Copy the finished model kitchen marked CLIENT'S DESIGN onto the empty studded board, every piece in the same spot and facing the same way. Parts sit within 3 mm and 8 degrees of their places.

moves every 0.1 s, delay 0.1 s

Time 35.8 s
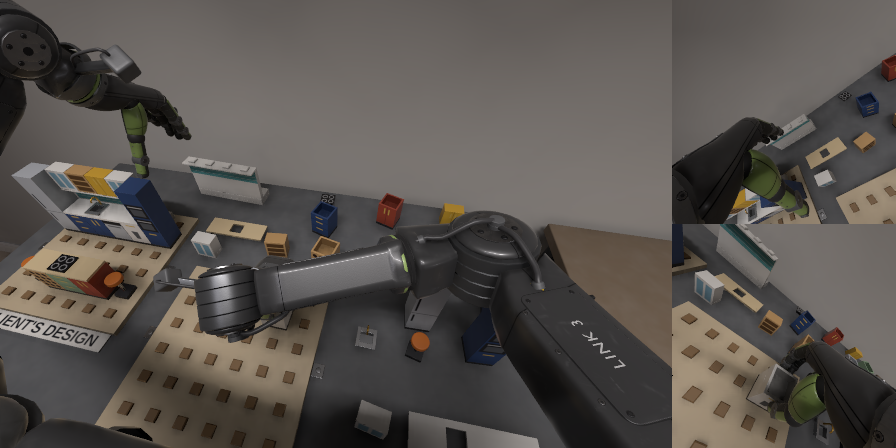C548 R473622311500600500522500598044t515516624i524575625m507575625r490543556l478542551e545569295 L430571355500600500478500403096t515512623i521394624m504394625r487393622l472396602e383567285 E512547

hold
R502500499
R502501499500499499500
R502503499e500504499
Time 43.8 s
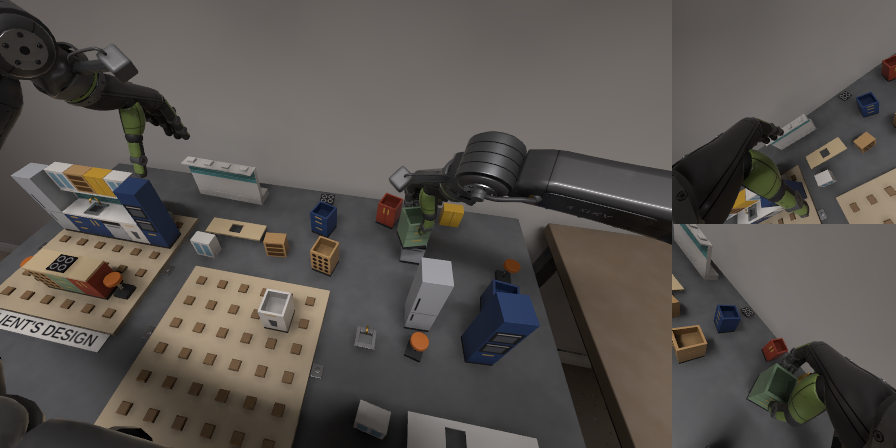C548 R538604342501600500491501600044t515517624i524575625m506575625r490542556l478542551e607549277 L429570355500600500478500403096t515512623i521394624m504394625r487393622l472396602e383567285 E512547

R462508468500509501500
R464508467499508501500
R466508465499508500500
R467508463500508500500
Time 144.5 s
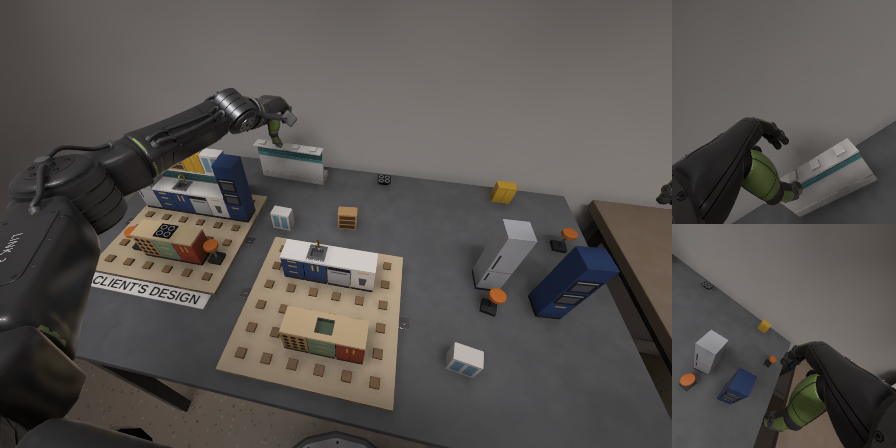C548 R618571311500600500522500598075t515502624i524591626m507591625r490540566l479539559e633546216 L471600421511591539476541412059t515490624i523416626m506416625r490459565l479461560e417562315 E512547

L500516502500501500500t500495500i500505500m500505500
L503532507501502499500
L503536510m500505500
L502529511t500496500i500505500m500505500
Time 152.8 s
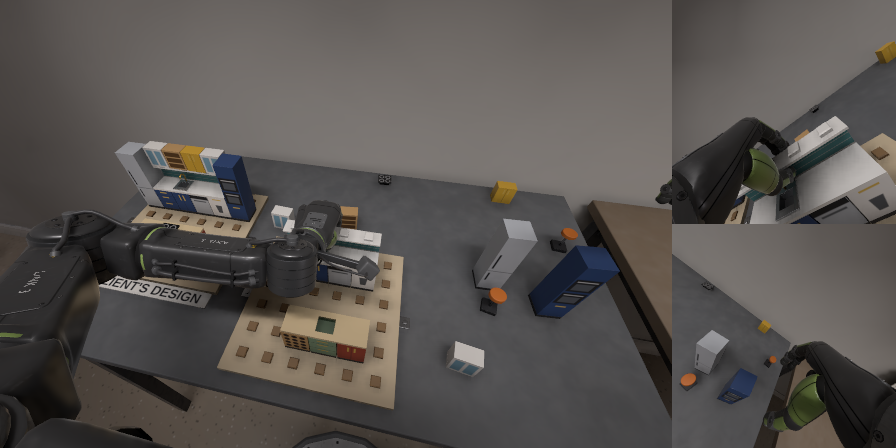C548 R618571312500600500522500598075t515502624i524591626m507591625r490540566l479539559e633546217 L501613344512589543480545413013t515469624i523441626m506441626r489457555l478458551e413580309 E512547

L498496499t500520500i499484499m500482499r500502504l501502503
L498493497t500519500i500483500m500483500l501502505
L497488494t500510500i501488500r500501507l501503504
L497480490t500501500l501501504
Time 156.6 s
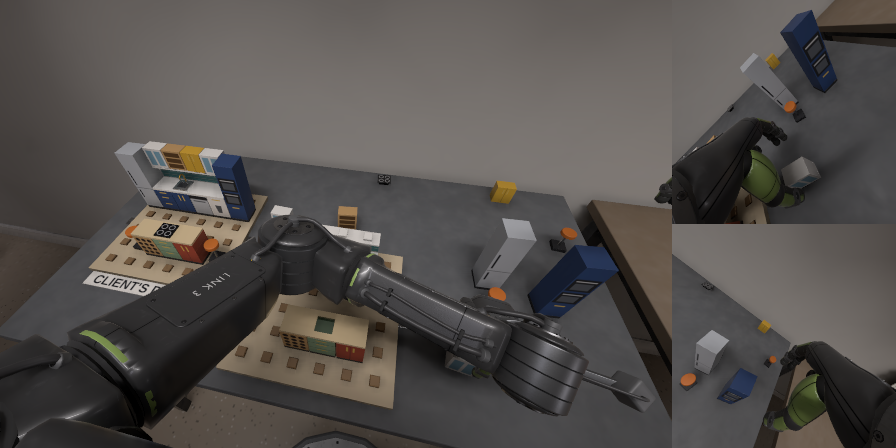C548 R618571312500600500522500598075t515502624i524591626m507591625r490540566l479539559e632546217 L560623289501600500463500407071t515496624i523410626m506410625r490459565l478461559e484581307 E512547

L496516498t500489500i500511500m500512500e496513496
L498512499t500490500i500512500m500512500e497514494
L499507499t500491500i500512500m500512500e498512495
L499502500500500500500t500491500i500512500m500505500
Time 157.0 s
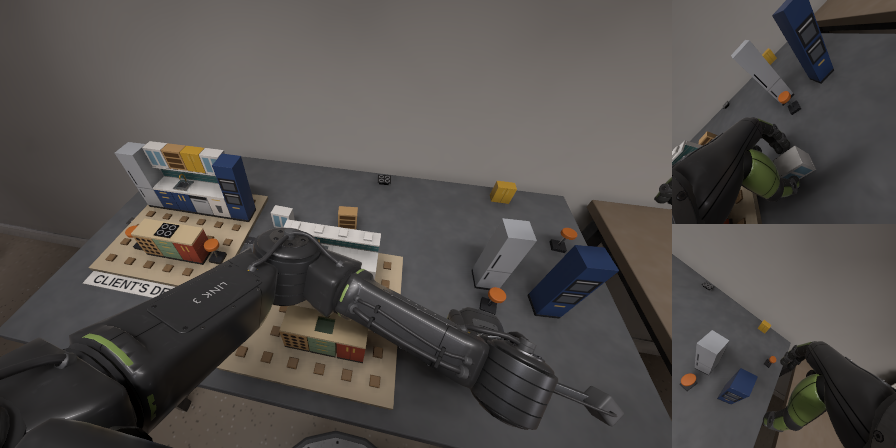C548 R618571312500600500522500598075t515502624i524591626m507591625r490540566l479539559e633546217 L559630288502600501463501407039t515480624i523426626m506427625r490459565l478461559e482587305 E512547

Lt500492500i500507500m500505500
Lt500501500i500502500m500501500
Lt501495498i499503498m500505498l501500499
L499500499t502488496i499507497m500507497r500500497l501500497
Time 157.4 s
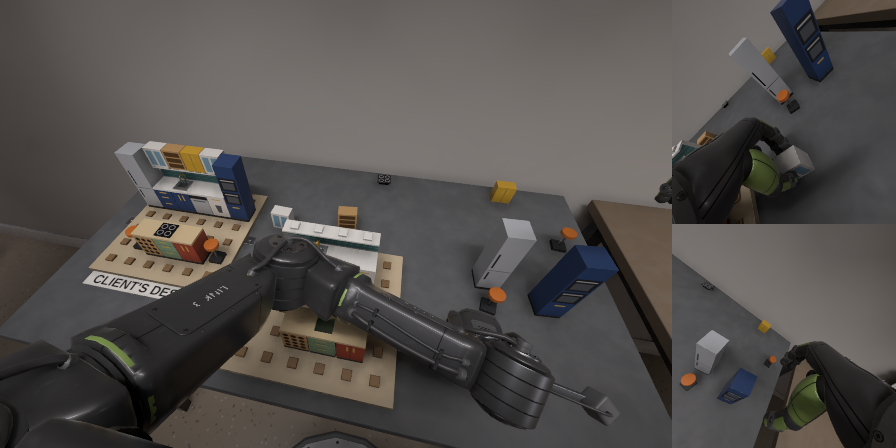C548 R618571312500600500522500598075t515502624i524591626m507591625r490540566l479539559e633546217 L559631288502600501463501407027t515476625i524434626m506433626r490459565l478461559e482588305 E512547

Lt502483495i499508497m500508497
Lr500500497
Lt501484496i499508498m499508498r500500497l501499497
L497492500
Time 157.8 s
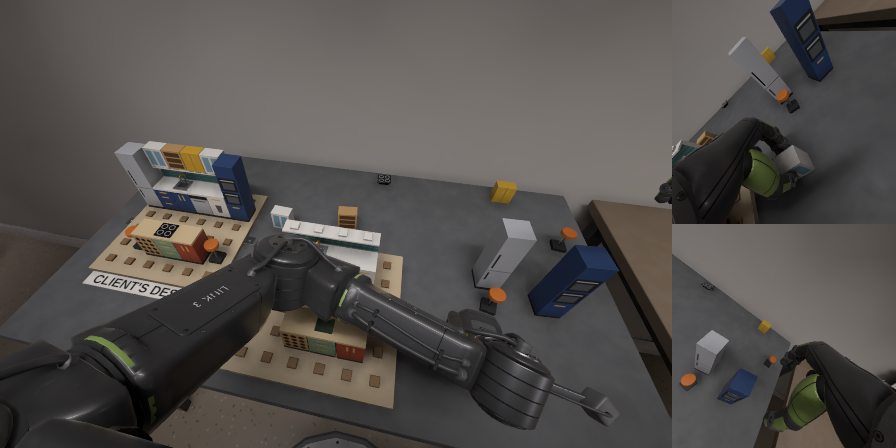C548 R618571312500600500522500598075t515502624i524591626m507591625r490540566l479539559e633546217 L559631288501600500463501407025t515475624i523434625m507434625r490459563l479461557e482588305 E512547

L495482502r500500497
L487474509m500508497r500499497l500500498
L475471518500499500500e480485517
L466471524499498500500e471473524
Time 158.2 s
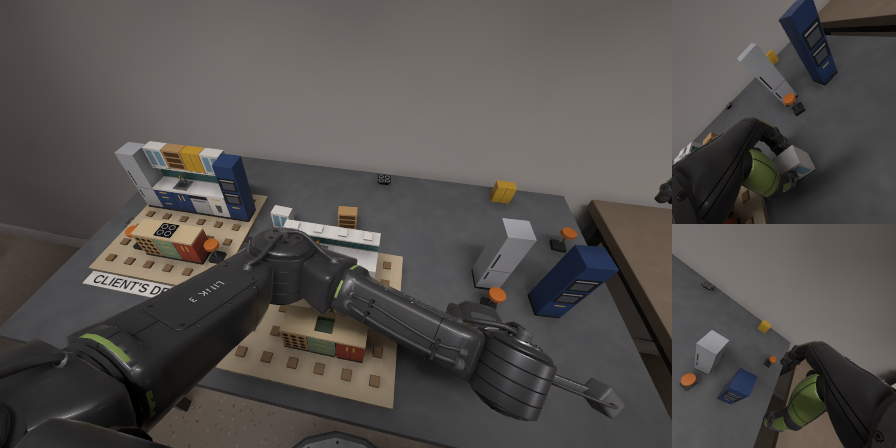C548 R618571312500600500522500598075t515502624i524591626m507591625r490540566l479539559e632546218 L556625290502600501462501407025t515475624i523435625m506435625r490459559l479460554e480586307 E512547

L462473527499498500500r500499498l500499498e467462525
L461475527500497500500e462459523
L461476527500497500500e461463517
L461477527500497501500e458473512
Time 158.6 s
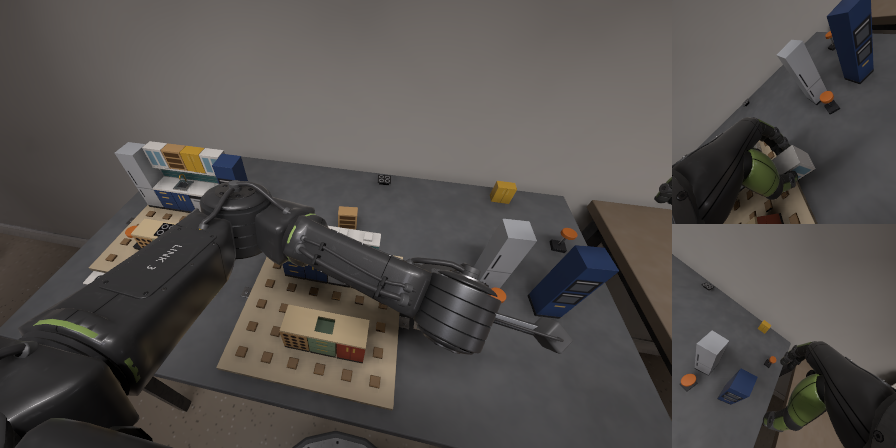C548 R618571312500600500522500598075t515502624i524591626m507591625r490540566l479539559e633546217 L541614302502600500465501406025t515475624i523435625m506435625r490458557l478459551e465572318 E512547

L461477527500497500500
L461477527499497500500
L460478528499497501500
L460477528500497501500
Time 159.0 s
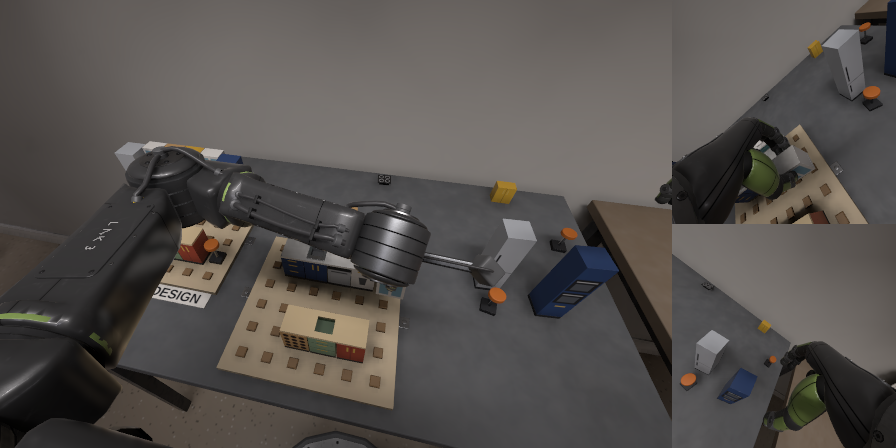C548 R618571312500600500522500598075t515502624i524591626m507591625r490540566l479539559e633546217 L525604315501600500470500405025t515475624i523435625m506435625r490458557l478459551e445563321 E512547

L461477527500497500500
L461478527500497500500e458486491
L460478527e459487488
L460479528500498500500e461489486
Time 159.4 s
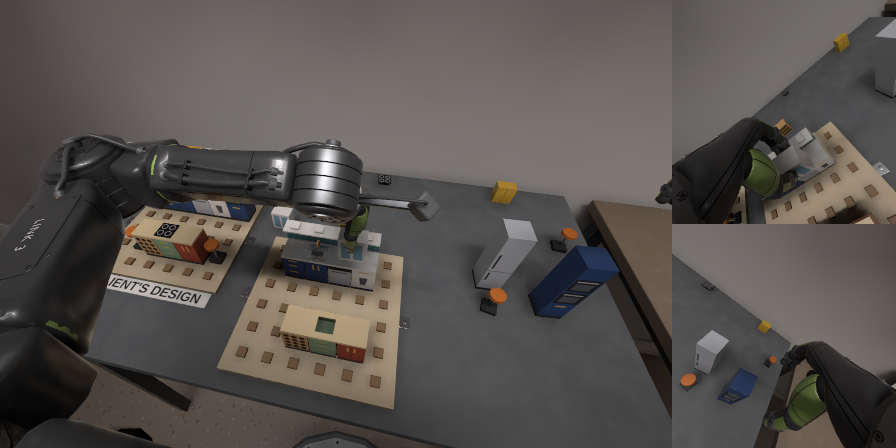C548 R618571312500600500522500598075t515502624i524591626m507591625r490540566l479539559e633546217 L508595328500600500474500403025t515475624i523435625m506435625r490458557l478459551e425557319 E512547

L459482528500497500500
L460488527
L463498525500498500500
L473508519
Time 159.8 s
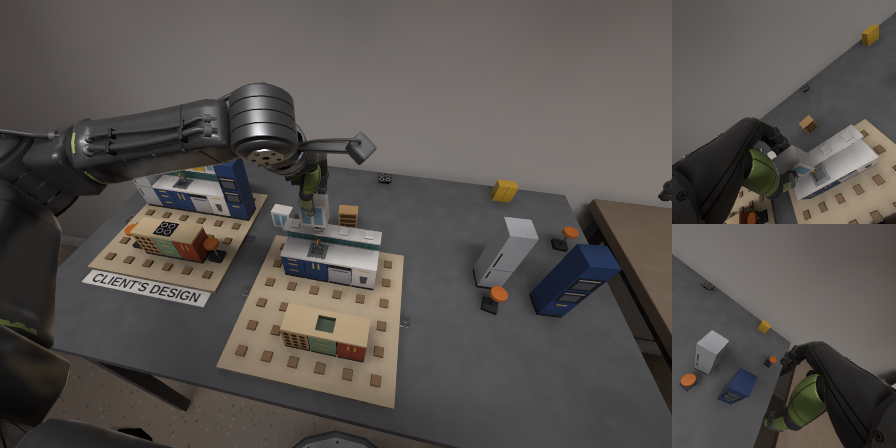C548 R618570312500600500522500598075t515502624i524591626m507591625r490540566l479539559e633546217 L491587341500600500477500403025t515475624i523435625m506435625r490458557l478459551e408553312 E512547

L485516509
L494516503
hold
hold
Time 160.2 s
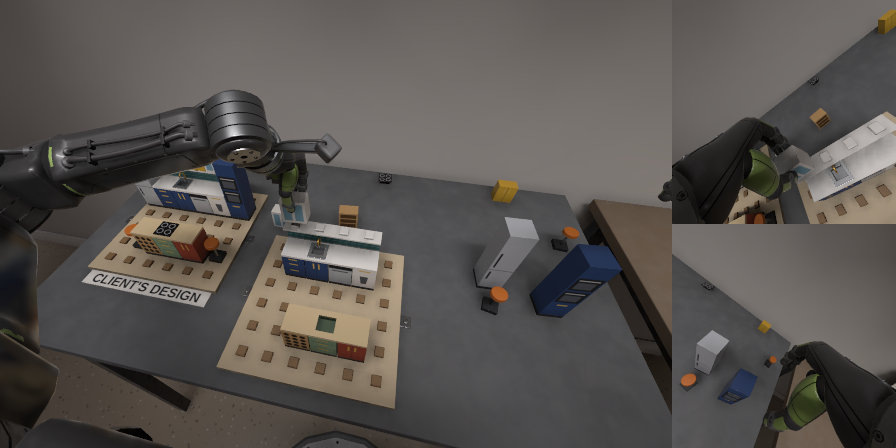C548 R618570312500600500522500598075t515502624i524591626m507591625r490540566l479539559e633546217 L484592347500600500478500402025t515475624i523435625m506435625r490458557l478459551e402556308 E512547

hold
hold
L498501499501500501500
L498503499501502501500
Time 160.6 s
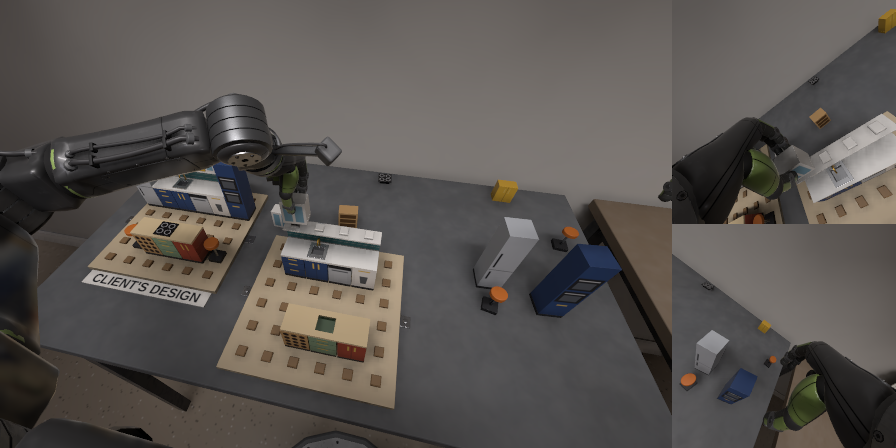C548 R618570312500600500522500598075t515502624i524591626m507591625r490540566l479539559e633546217 L484593347500600500478500402025t515475624i523435625m506435625r490458557l478459551e402556308 E512547

L498504498502503501500
L498503498502502502500
L498503498501501502500
L499504499501501501500
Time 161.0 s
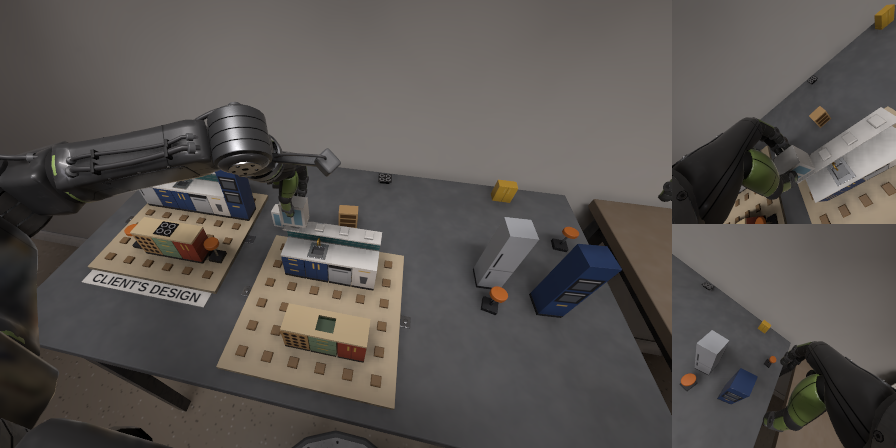C548 R618570312500600500522500598075t515502624i524591626m507591625r490540566l479539559e633546217 L483595346497600503475502403025t515475624i523435625m506435625r490458557l478459551e402557307 E512547

L499504500
L498504499
L498504499
L499504499
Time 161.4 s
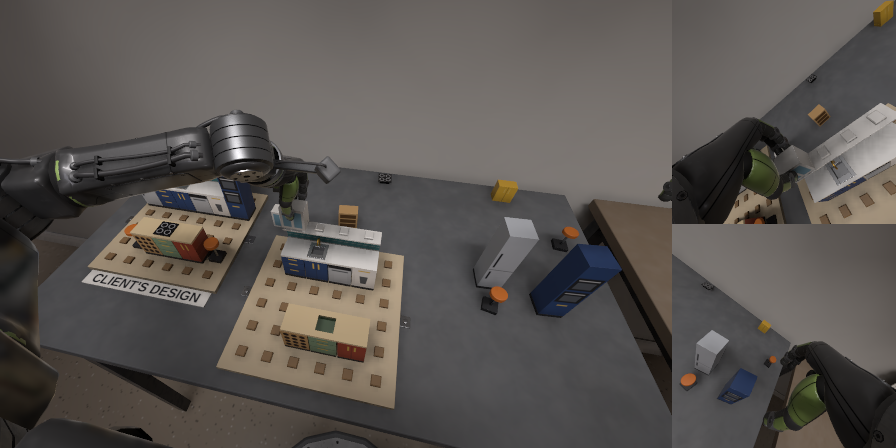C548 R618570312500600500522500598075t515502624i524591626m507591625r490540566l479539559e633546217 L483597346497600503474502403025t515475624i523435625m506435625r490458557l478459551e402558307 E512547

L499503499
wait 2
L499500499t500492498i500504499m500504498
L499499499t501500500i500501500m500501500
Lt500502500i500498500m500498500
Lt500504500i500495500m500496500
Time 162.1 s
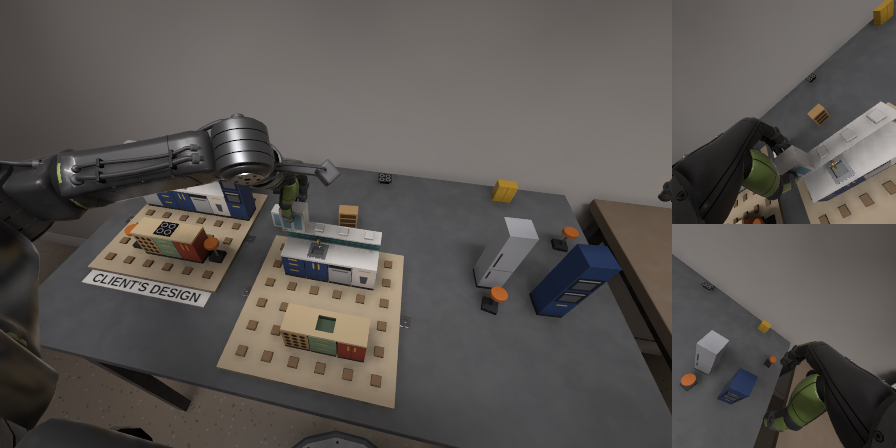C548 R618570312500600500522500598075t515502624i524591626m507591625r490540566l479539559e633546217 L483598346497600503475502403027t515476624i524434625m506434625r490458557l478459551e402558307 E512547

Lt500505500i500492500m500491500r500501502l500501502
Lr500500504l501502503
Lt500501500m500496500r500501503l500501505
L499497500t500504500i500495500m500495500r500501506
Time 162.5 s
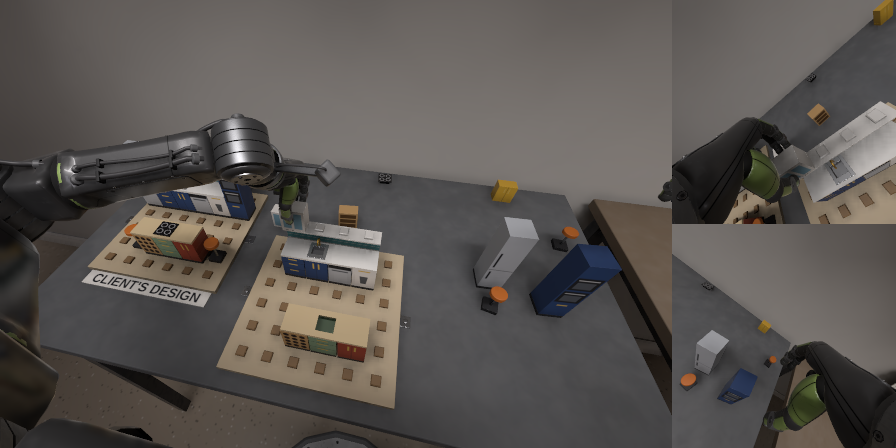C548 R618570312500600500522500598075t515502624i524591626m507591625r490540566l479539559e633546217 L483598346497600503474502403040t515481624i524427625m506426625r490458559l479461553e402558307 E512547

L500488500t500516500i500484500m500484500l500500502
L502478502500500499500t500517500i500482500m500482500r500501505l501500502
L509474511500499499500t500513500i500487500m500487500r500500502
L518476521500498499500r500500502l500500502
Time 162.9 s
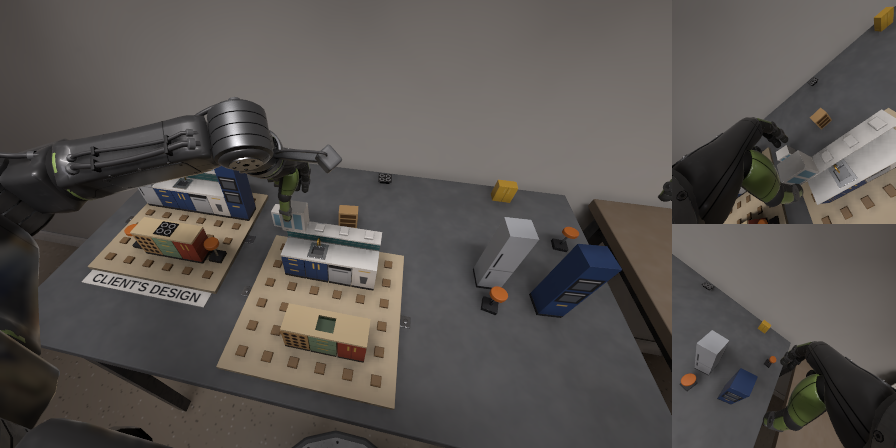C548 R618570312500600500522500598075t515502624i524591626m507591625r490540566l479539559e633546217 L484592348497600503475503403070t515495624i524410626m507410626r490460565l479461557e402557308 E512547

L526485529499496499500l500500502
L531494534499495499500e538494520
L532503535499494499500e540496518
L530509534500494499500
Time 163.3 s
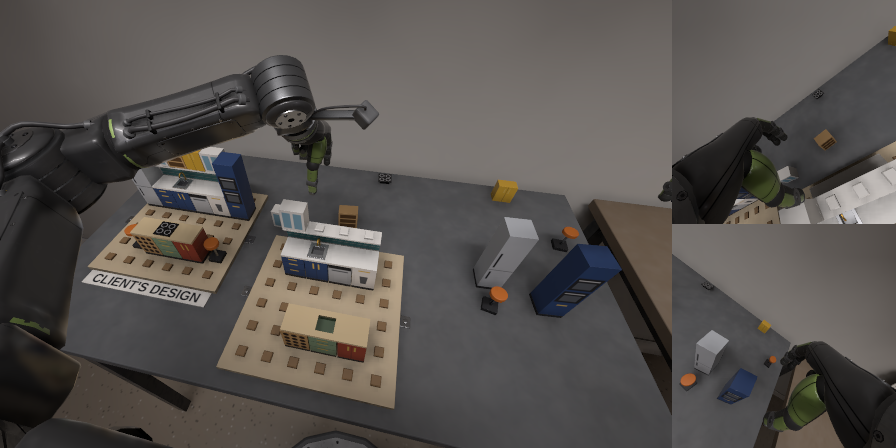C548 R618570312500600500522500598075t515502624i524591626m507591625r490540566l479539559e633546217 L497587361499600501481501402076t515499624i524408626m507408626r490460566l479461559e416553315 E512547

L527519531501495499500
L523527527501496499500
L518537522500497499500
L513543516501498499500
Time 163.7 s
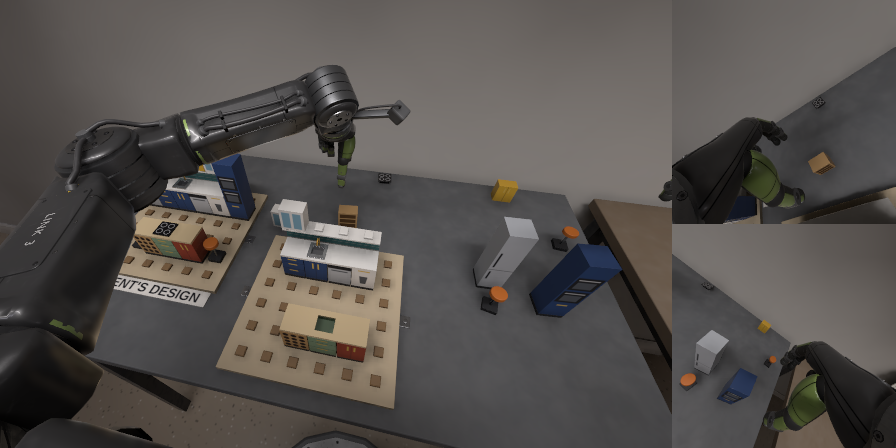C548 R618570312500600500522500598075t515502624i524591626m507591625r490540566l479539559e633546217 L509596374500600500488499401076t515499624i524408626m507408626r490460566l479461559e432556320 E512547

L507546509e513522500
L503545505e507520498
L500535502e504515498
L499524499e502512498
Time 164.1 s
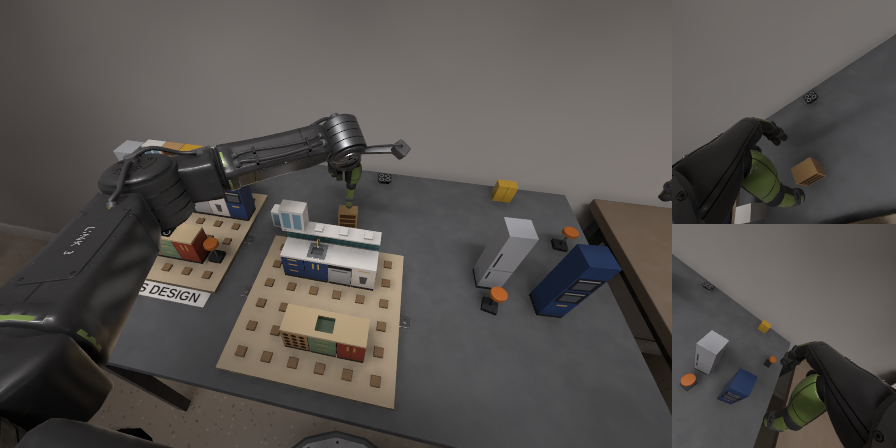C548 R618570312500600500522500598075t515502624i524591626m507591625r490540566l479539559e633546217 L513616378500600500489500401076t515499624i524408626m507408626r490460566l479461559e438565320 E512547

L499512499
L499504499
hold
hold
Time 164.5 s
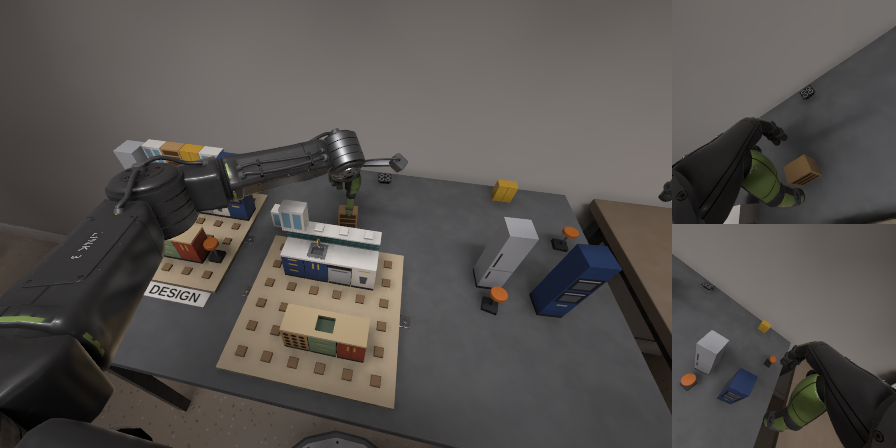C548 R618570312500600500522500598075t515502624i524591626m507591625r490540566l479539559e633546217 L513621378501600500489500401076t515499624i524408626m507408626r490460566l479461559e439568320 E512547

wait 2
L497507497t500487500i500511500m500512500
L496516496500501500500
L496519497t500488500i500510500m500512500
L497516499t500489500i500511500m500512500
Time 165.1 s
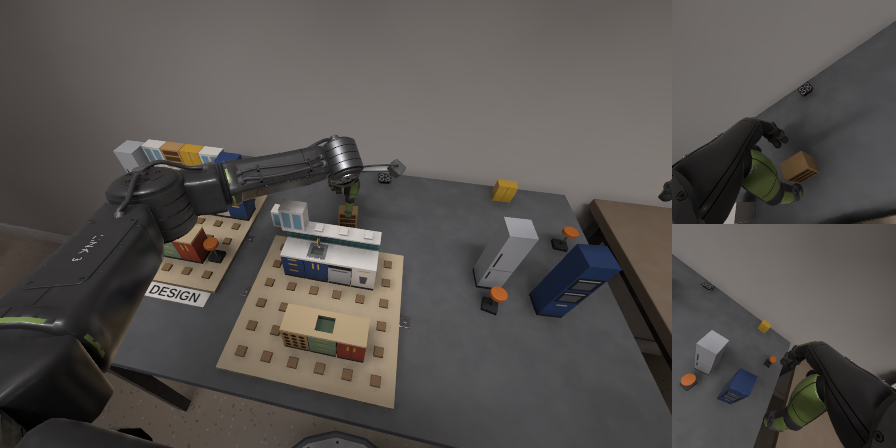C548 R618570312500600500522500598075t515502624i524591626m507591625r490540566l479539559e633546217 L513624377500600500488500401058t515490624i524416626m507417626r490460566l479461559e438570319 E512547

L498512499t500490500i500512500m500513500
L499507499t500491500i500512500m500513500
L499503499t500491500i500511500m500506500
Lt500491500i500506500m500506500
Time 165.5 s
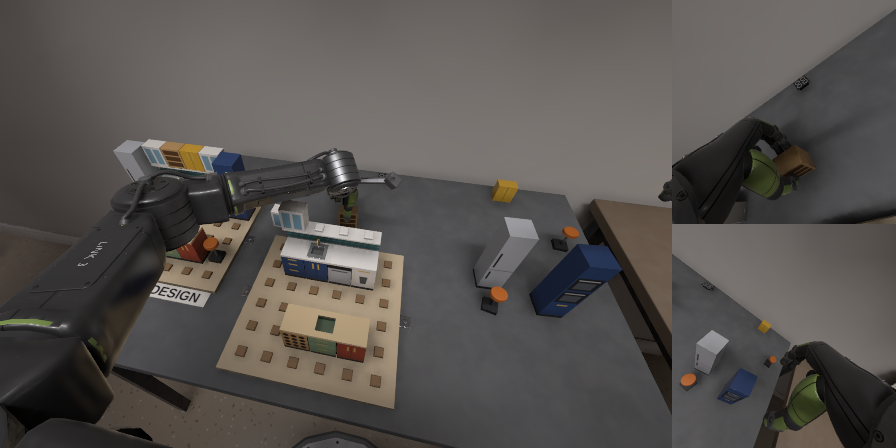C548 R618570312500600500522500598075t515502624i524591626m507591625r490540566l479539559e633546217 L512630377501600500488500401032t515478624i524430626m507431626r490460566l479461559e438573318 E512547

Lt500499499i500502499m500503499
Lt501494498i499504498m499506498r500500498l500500499
Lt501487496i499507497m499509496r500500497l501500497
Lt502484496i499507498
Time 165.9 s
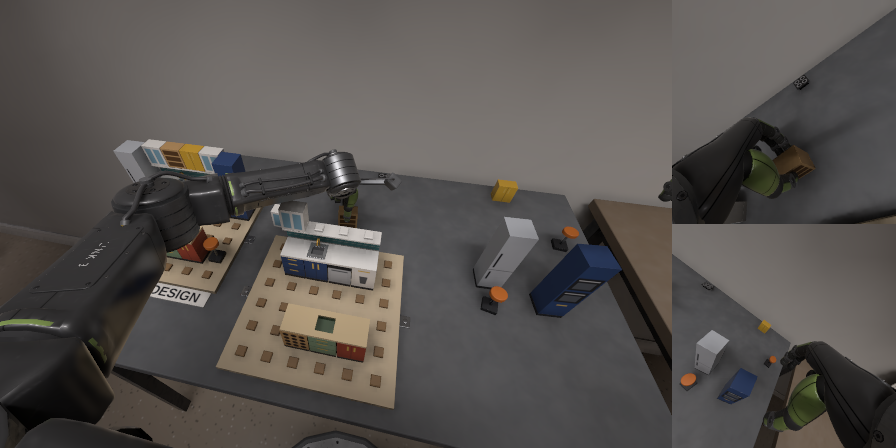C548 R618570312500600500522500598075t515502624i524591626m507591625r490540566l479539559e633546217 L512631377501600500488500401027t515476624i524434625m506435626r490460566l479461559e438573319 E512547

L499497499t501483496i499508499m500509497r500500497l501499497
L499488499r500500497l501500498
L500476499i499508498r500500497l500500498
L500464496r500500497l500500498
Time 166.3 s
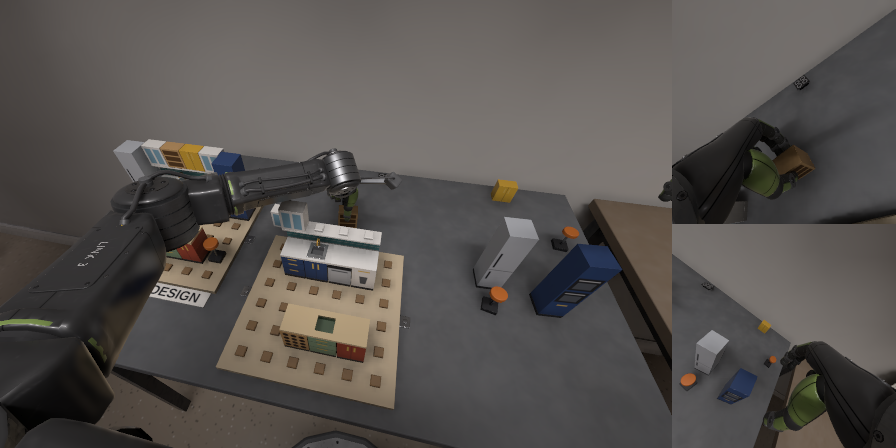C548 R618570312500600500522500598075t515502624i524591626m507591625r490540566l479539559e633546217 L512629377501600500488500401025t515475624i524435626m506435625r490460562l479460555e438573319 E512547

L501456493e495478503
L502453488500501499500r500499497l500499498e497477504
L504454482e498479503
L505458475499501500500e498480502
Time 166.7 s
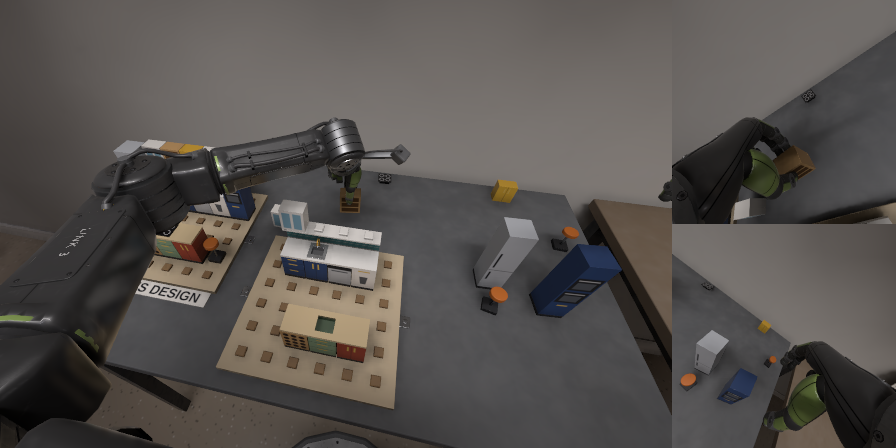C548 R618570312500600500522500598075t515502624i524591626m507591625r490540566l479539559e633546217 L513611374501600501488501401025t515475624i524435625m506436625r491460559l479460553e436565320 E512547

L504463469499502500500r499499498l500499499
L500470463499503500500
L493477459499504501500
L481483461499504501500
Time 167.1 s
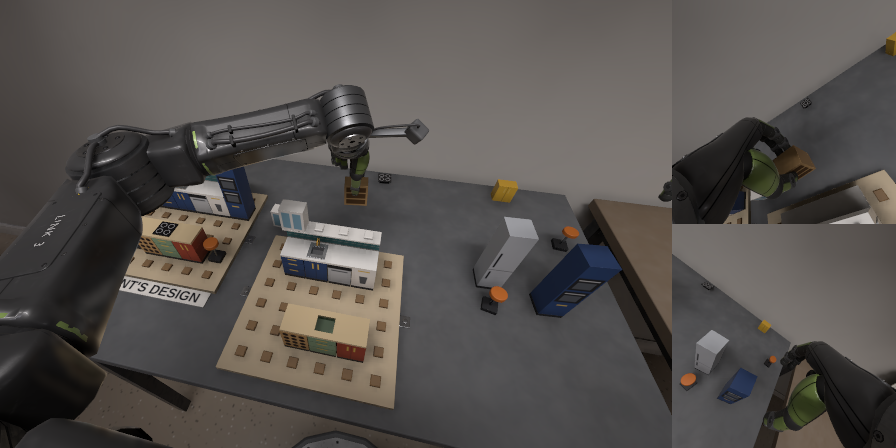C548 R618570312500600500522500598075t515502624i524591626m507591625r490540566l479539559e633546217 L514595361501600500485500401025t515475624i524435625m506436625r490459557l478459552e433557320 E512547

L471488465499504500500r500498499l500500499
L466493472499503500500e465496489
L467499479
L477507487499501500500
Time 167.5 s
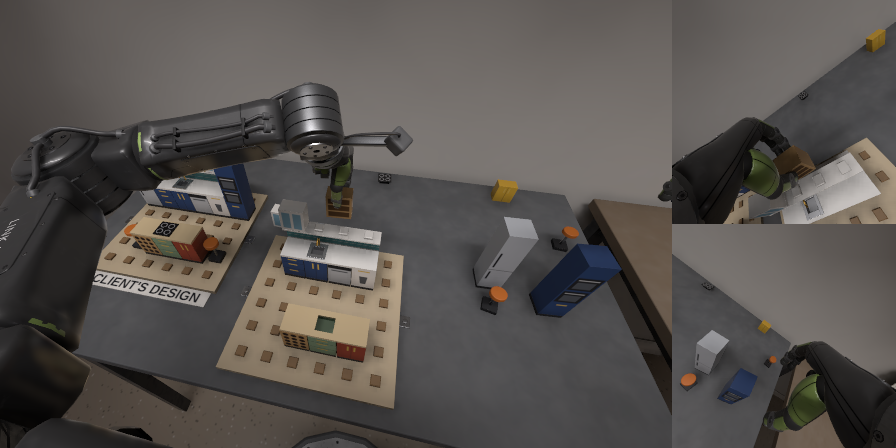C548 R618570312500600500522500598075t515502624i524591626m507591625r490540566l479539559e633546217 L503590347500600500479500402025t515475624i524435625m506436625r490457556l478459551e420556317 E512547

L488513493
L495508497
L498502499500500501500
hold
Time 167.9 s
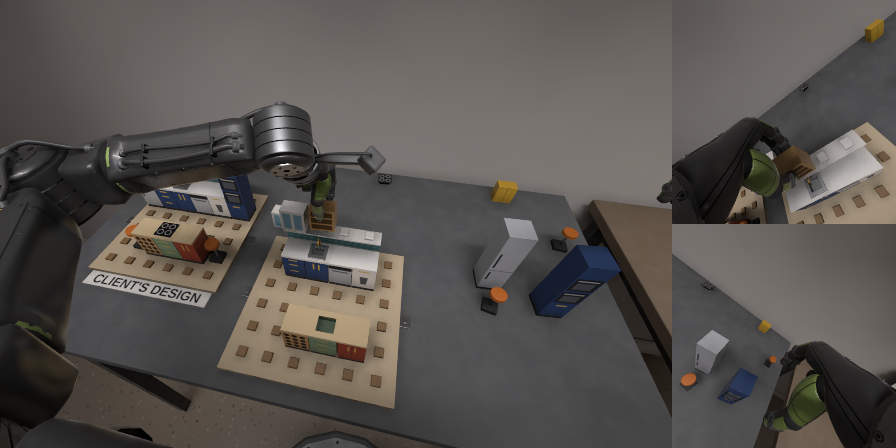C548 R618570312500600500522500598075t515502624i524591626m507591625r490540566l479539559e633546217 L497594343500600500478500402025t515475624i524435625m506436625r490457556l478459551e414558314 E512547

hold
L498499500
L496500500500501500500
L495501501500503500500
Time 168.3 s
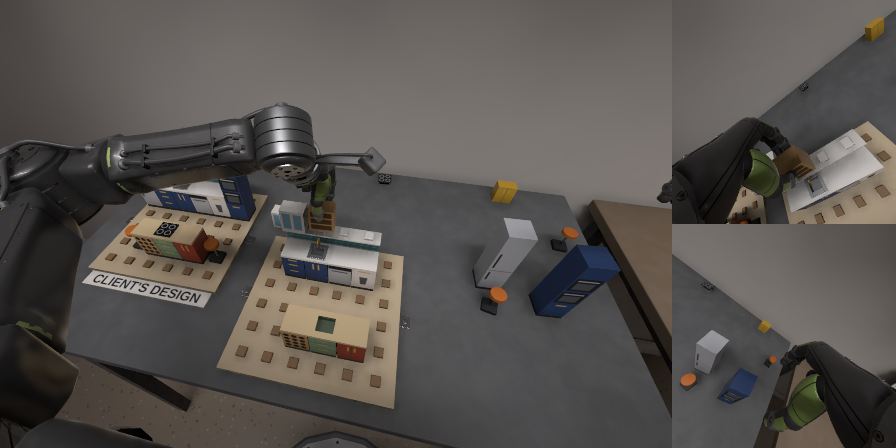C548 R618570312500600500522500598075t515502624i524591626m507591625r490540566l479539559e633546217 L497594343500600500478500402025t515475624i524435625m506436625r490457556l478459551e414558314 E512547

L495501501500504499500
L495501501501503499500
L496502500
L499503499
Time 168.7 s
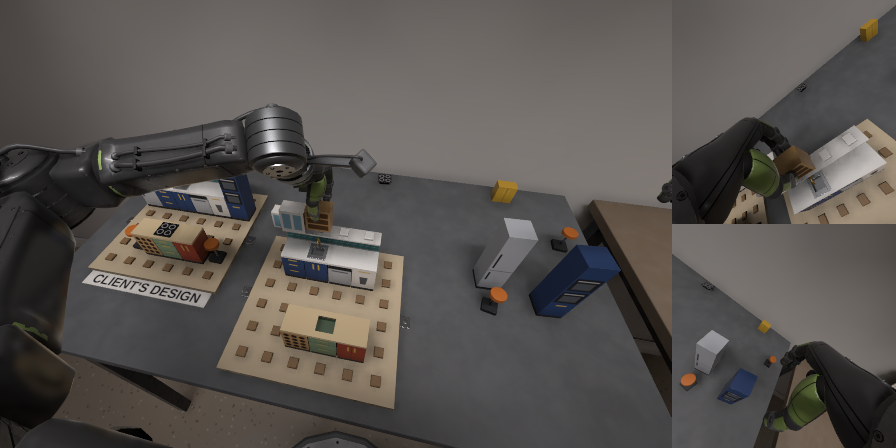C548 R618570312500600500522500598075t515502624i524591626m507591625r490540566l479539559e633546217 L495595344500600500474500403025t515475624i524435625m506436625r490457556l478459551e411558313 E512547

L499504499
L499504499
L499504499
L499504499
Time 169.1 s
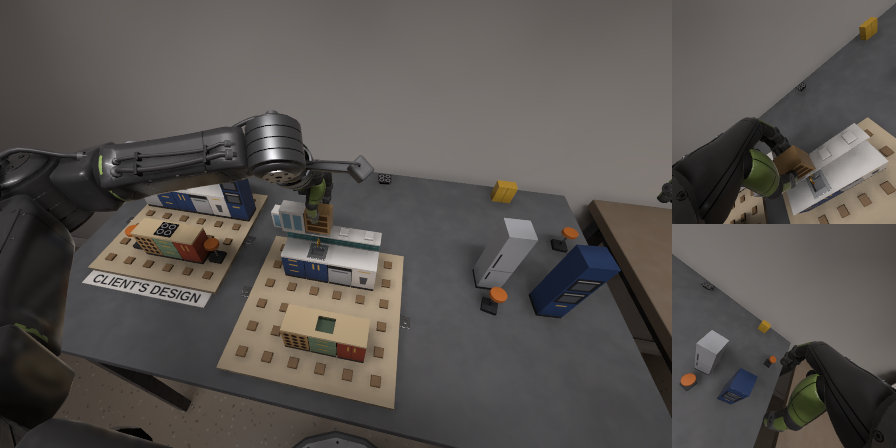C548 R618570312500600500522500598075t515502624i524591626m507591625r490540566l479539559e633546217 L495597344500600501474500404025t515475624i524435625m506436625r490457556l478459551e411559313 E512547

hold
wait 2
Lt500491498i500503499m500504498
L499499499t500499500i500500501m500501500
Lt500502500i500498500m500498500
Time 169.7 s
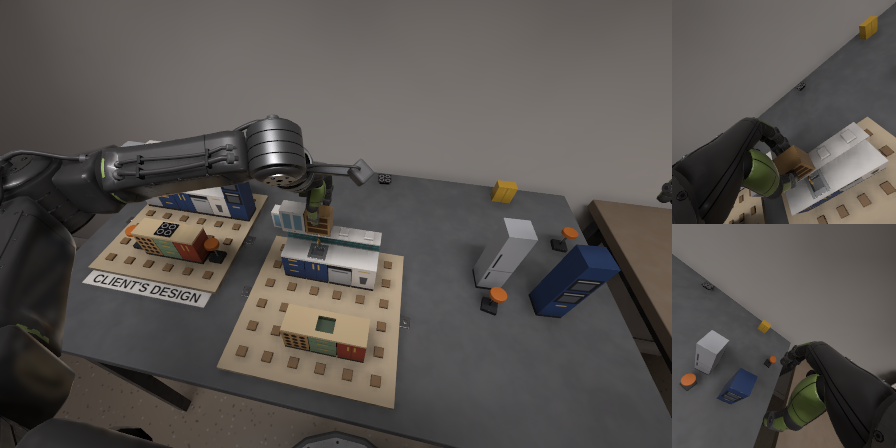C548 R618570312500600500522500598075t515502624i524591626m507591625r490540566l479539559e633546217 L495598344500600501474501404026t515476624i524434626m507435625r490457556l478459551e411560313 E512547

Lt500504500i500496500m500496500
Lt500506500i500492500m500490500r500501502l500501501
Li500493500r500504504l501502505
Lt500501500m500495500r500501505l500501504
R499497499t500505500i500496500m500495500 L498497499t500502500i500495500m500496500r500501503l501502504
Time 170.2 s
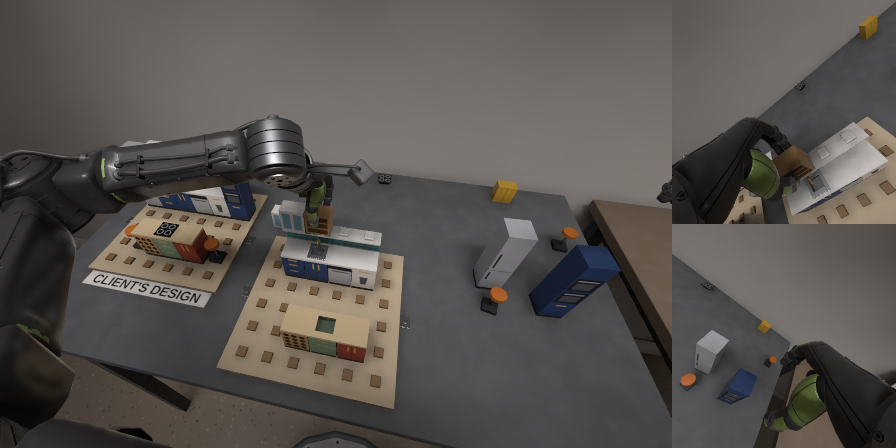C548 R618570312500600500522500598075t515502624i524591626m507591625r490540566l479539559e633546217 L495598344500600500474500404040t515482624i524427626m507426626r490458558l478460552e411560313 E512547

R500491501 L496488500t500514500i500484500m500485500r500499505l501501504
R501487505500501500500t500505500i500496500m500495500 L491479501t500516500i500483500m500484500l501500504
R505496513500504500500t500505500i500496500m500496500 L478477502
R509509523500506500500t500502500i500499500m500499500 L465478504r500500502l500500502
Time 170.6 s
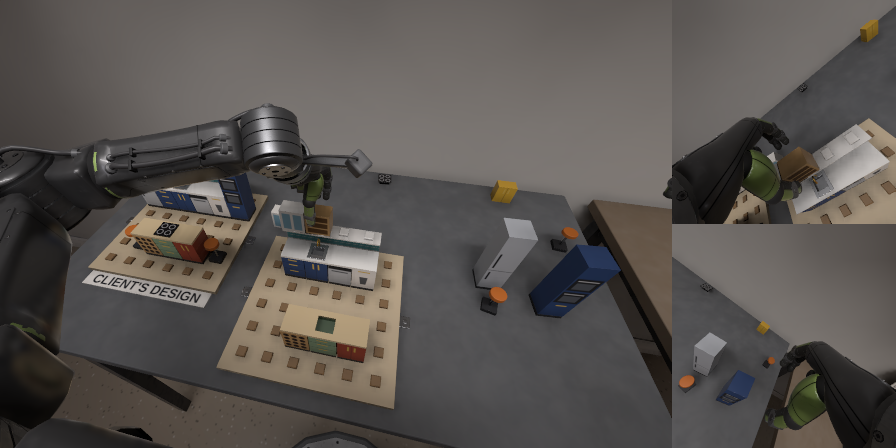C548 R619568313500600500523500597066t515506624i524587626m506587625r490540566l479539559e633545219 L493593344500600501474501404064t515492625i524413626m507413626r490459563l479461558e410558312 E512547

R512519530500509500500t500508500i500497500m500496499r500501499l500500499 L456479505499499500500
R514525534500512499500t500503500m500498500r500501500l501500500 L453481505r500501501
R515528535500514499500t500510499i500494499m500494499r500500498l500500498 L453483505500499500500r500501501e467492473
R515530534501515500500t500498500i500499500m500501500r500500501l500500501 L452484505
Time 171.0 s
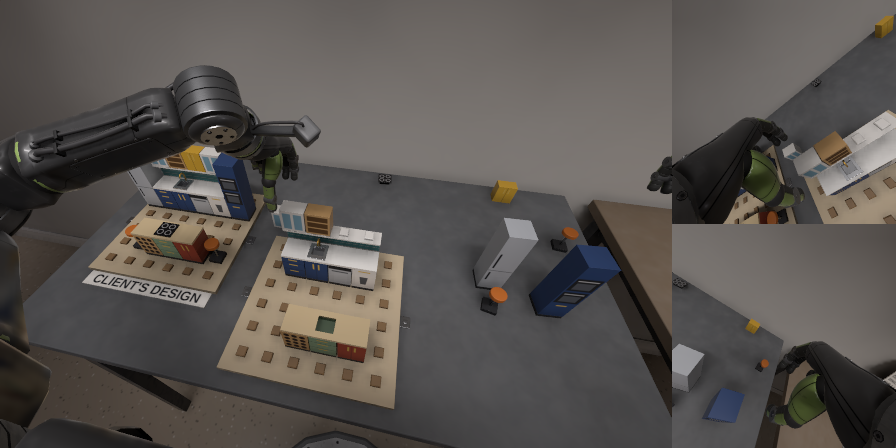C548 R625575325500600500535500594056t515513624i524584626m506583625r490540565l479539559e632545229 L476585347500600500475500403074t515498624i524409626m507409626r490459565l479461560e397555303 E512547

R516530534501515500500 L452484505500499499500
R516531533500515499500 L453484505500499499500
R514533532500513499500 L452485505500499500500
R513535530501512499500 L452485506500499500500
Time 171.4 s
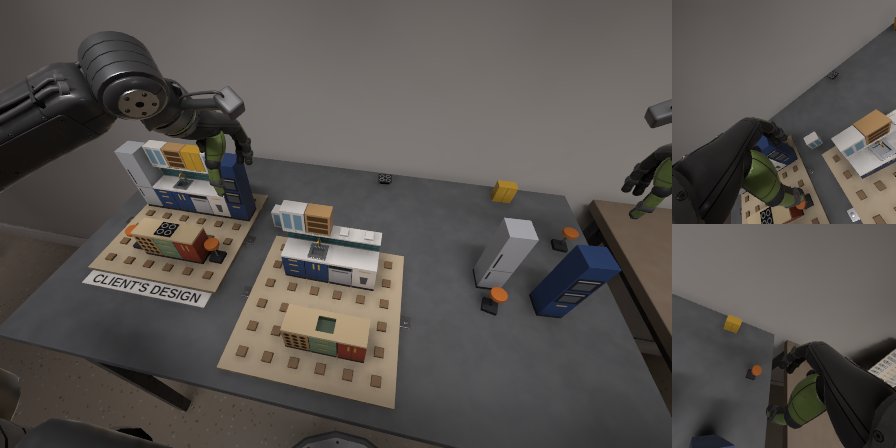C548 R632589341500600499555501583057t515511624i524583626m506583625r490540566l479539560e629546243 L456578350500600500476500403074t515498624i524409626m507409626r490460566l479461560e384552290 E512547

R513537527501510499500 L454485505500499500500
R512539524501508500500 L457485504500499500500
R509542518501505500500 L466488503
R507542513501503499500 L476492502
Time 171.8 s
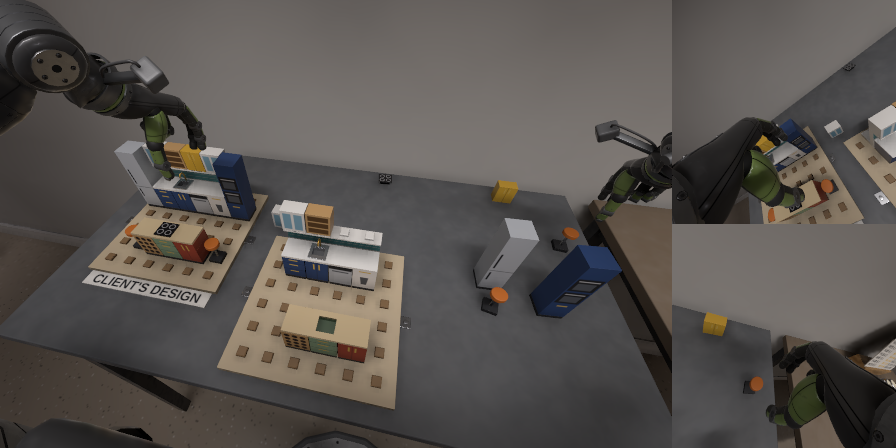C548 R638606353499600499567501574058t515511624i524583626m506584625r490540566l479539560e624552257 L436572354500600500477500403074t515498624i524409626m507409626r490460566l479461560e378551280 E512547

R505534507501502499500 L488495500
R502524502
R500512499
hold
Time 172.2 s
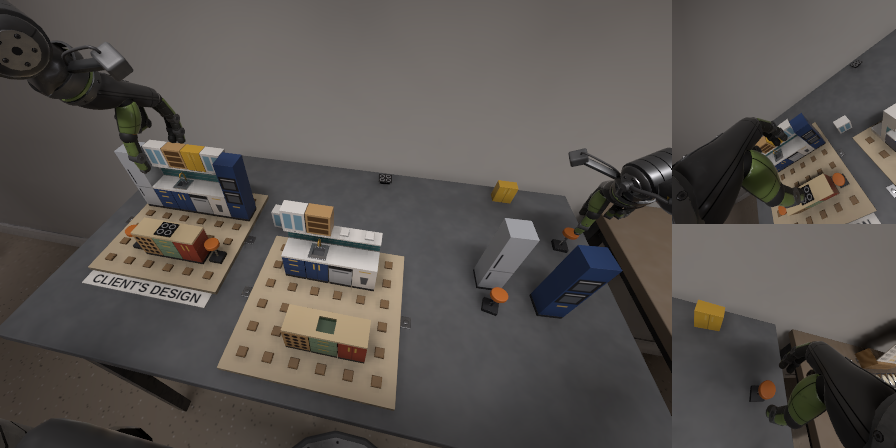C548 R640621357500600500569500572058t515511624i524583626m506584625r490540566l479539560e620558262 L429570354500600500477500403074t515498624i524409626m507409626r490460566l479461560e376551277 E512547

L500499499
hold
hold
hold
R501499499 L501499499
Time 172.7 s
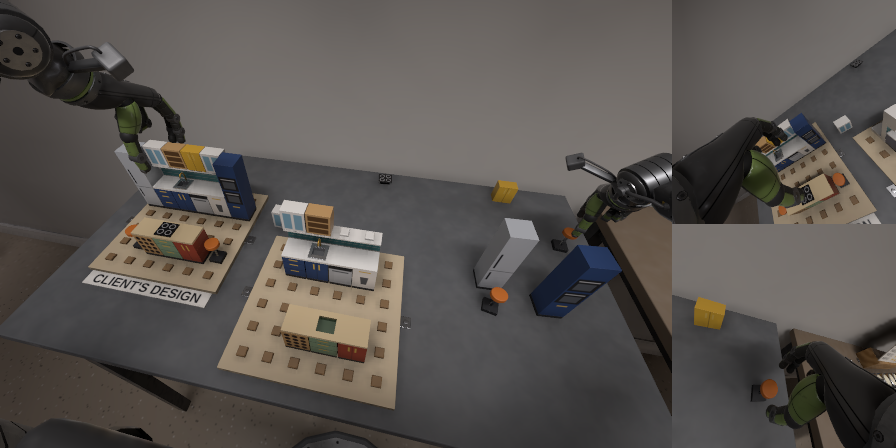C548 R640622357500600500569500572058t515511624i524583626m506584625r490540566l479539560e620559262 L429570355500600500477500403074t515498624i524409626m507409626r490460566l479461560e376551277 E512547

R502499499 L501499498
L501499498
hold
hold
R498506499499499499500t500505500i500495500m500495500
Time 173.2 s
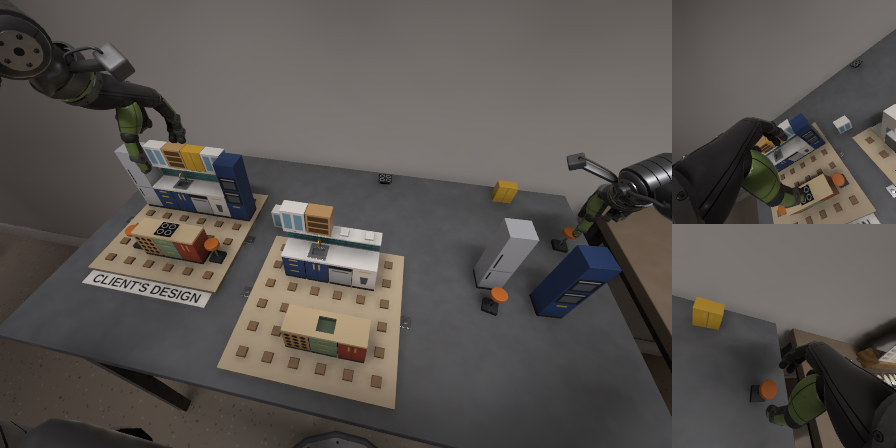C548 R640622357500600500569500572058t515511624i524583626m506584625r490540566l479539560e620559262 L429570354500600500477500403074t515498624i524409626m507409626r490460566l479461560e376551277 E512547

R496513500499498498500
R497516500i500495500m500495500
R499514499t500503500i500499500m500499500
R500510499t500509499i500496499m500496499r500500498l500500498
